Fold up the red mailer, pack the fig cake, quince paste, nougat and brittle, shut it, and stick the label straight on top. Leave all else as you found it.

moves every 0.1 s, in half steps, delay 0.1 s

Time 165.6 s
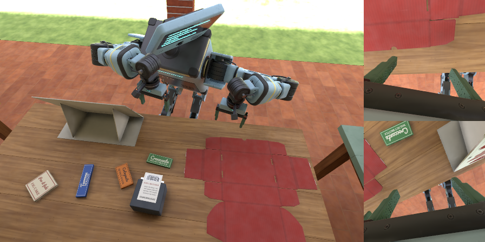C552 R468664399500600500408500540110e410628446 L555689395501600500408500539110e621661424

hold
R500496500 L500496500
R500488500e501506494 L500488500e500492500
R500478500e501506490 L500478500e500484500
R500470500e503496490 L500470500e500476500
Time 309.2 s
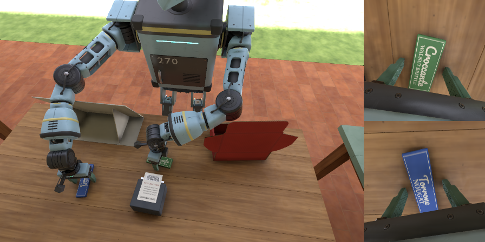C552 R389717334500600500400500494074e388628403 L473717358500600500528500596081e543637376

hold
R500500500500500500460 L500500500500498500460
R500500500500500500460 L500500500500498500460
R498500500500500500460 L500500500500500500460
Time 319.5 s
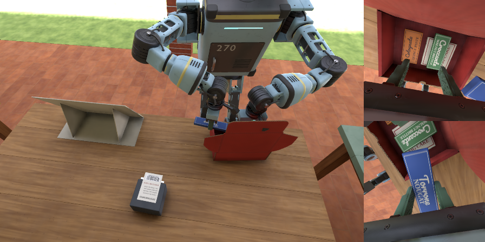C552 R534681384500600500476500403041e468601415 L575687380500600500400500499061e646624409

R593520477500476500500e587520471 L600500510e588494529
R590528481500476500500e587528477 L600502510
R582536484500478498500e580532482 L598500510
R551556489500486498500e557538490 L597502512
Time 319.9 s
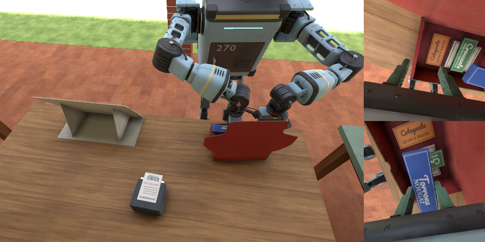C552 R555686380499600500495500400041e488606408 L597686382500600500400500499061e665623416

R521572494498496500500 L597502512
R502576498 L598498510
R498576502 L597502512
R500556500 L598500510
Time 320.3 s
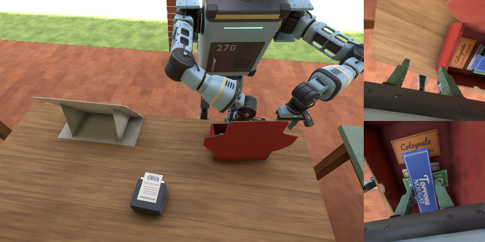C552 R562700378500600500501500400041e497616407 L618687385500600500400500499061e683622426

R500536500 L592500509
R500516500 L558500508
R498504500500500500512 L518500504e509492509
R498500500
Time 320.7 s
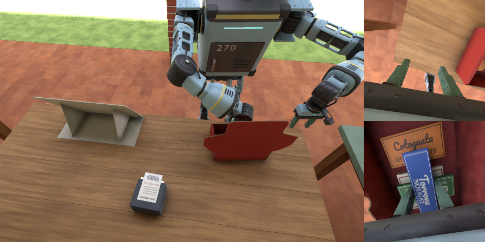C552 R562709378500600500501500400041e499622407 L637687387499600500400499499061e694620437

hold
hold
hold
hold
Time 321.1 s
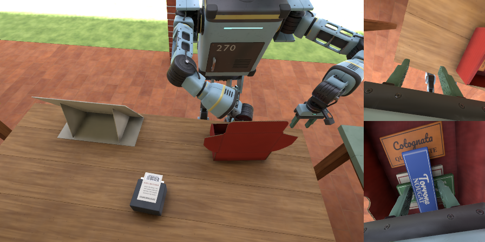C552 R562709378500600500501500400053e498622407 L637687387500600500400500499061e694620437

hold
R500454500500500500517e492466497 L495490489491512505509
R498410500e482440496 L490482481485524511500
R490398499500502498500e472436501 L488476479480528514500
